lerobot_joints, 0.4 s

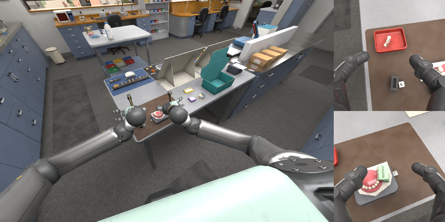R joints 27 40 -52 127 19 -79 131, 592 -148 1009, 83 -1 -56, 1 -100 3, 65, tips 0 -42 145, 23 99 132, 0 41 147, -23 101 131. L joints 49 25 -75 115 26 -99 141, 595 48 1008, 75 12 -65, 11 -99 -6, 59, tips 0 39 145, 23 -103 129, 0 -37 147, -23 -103 129. Torso joints 770. Base. Camera 131 -21 1498, 63 -18 -75, -27 -96 0
{"right_j1.pos": 26.5, "right_j2.pos": 39.6, "right_j3.pos": -52.3, "right_j4.pos": 127.4, "right_j5.pos": 19.2, "right_j6.pos": -79.4, "right_j7.pos": 131.4, "right_grip.pos": 52, "right_thumb_x.pos": 0.0, "right_thumb_y.pos": -42.4, "right_thumb_z.pos": 145.0, "right_index_x.pos": 23.0, "right_index_y.pos": 99.5, "right_index_z.pos": 131.7, "right_middle_x.pos": 0.0, "right_middle_y.pos": 40.7, "right_middle_z.pos": 146.7, "right_ring_x.pos": -23.0, "right_ring_y.pos": 101.1, "right_ring_z.pos": 130.6, "left_j1.pos": 48.9, "left_j2.pos": 24.6, "left_j3.pos": -74.6, "left_j4.pos": 115.5, "left_j5.pos": 26.4, "left_j6.pos": -99.1, "left_j7.pos": 141.0, "left_grip.pos": 47, "left_thumb_x.pos": 0.0, "left_thumb_y.pos": 39.3, "left_thumb_z.pos": 144.9, "left_index_x.pos": 23.0, "left_index_y.pos": -102.7, "left_index_z.pos": 128.9, "left_middle_x.pos": 0.0, "left_middle_y.pos": -37.2, "left_middle_z.pos": 146.9, "left_ring_x.pos": -23.0, "left_ring_y.pos": -102.7, "left_ring_z.pos": 128.9, "t1.pos": 770.4, "forward.pos": 0.0, "left.pos": 0.0, "turn_left.pos": 0.0}

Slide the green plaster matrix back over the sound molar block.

{"right_j1.pos": 19.6, "right_j2.pos": 39.7, "right_j3.pos": -42.3, "right_j4.pos": 134.5, "right_j5.pos": 15.0, "right_j6.pos": -83.0, "right_j7.pos": 129.0, "right_grip.pos": 61, "right_thumb_x.pos": 0.0, "right_thumb_y.pos": -47.2, "right_thumb_z.pos": 144.9, "right_index_x.pos": 23.0, "right_index_y.pos": 102.3, "right_index_z.pos": 129.7, "right_middle_x.pos": 0.0, "right_middle_y.pos": 46.2, "right_middle_z.pos": 146.6, "right_ring_x.pos": -23.0, "right_ring_y.pos": 102.5, "right_ring_z.pos": 129.2, "left_j1.pos": 48.8, "left_j2.pos": 24.5, "left_j3.pos": -74.4, "left_j4.pos": 115.3, "left_j5.pos": 26.4, "left_j6.pos": -99.0, "left_j7.pos": 140.8, "left_grip.pos": 47, "left_thumb_x.pos": 0.0, "left_thumb_y.pos": 39.5, "left_thumb_z.pos": 144.8, "left_index_x.pos": 23.0, "left_index_y.pos": -102.8, "left_index_z.pos": 128.8, "left_middle_x.pos": 0.0, "left_middle_y.pos": -37.6, "left_middle_z.pos": 147.0, "left_ring_x.pos": -23.0, "left_ring_y.pos": -102.8, "left_ring_z.pos": 128.8, "t1.pos": 769.8, "forward.pos": 0.0, "left.pos": 0.0, "turn_left.pos": 0.0}
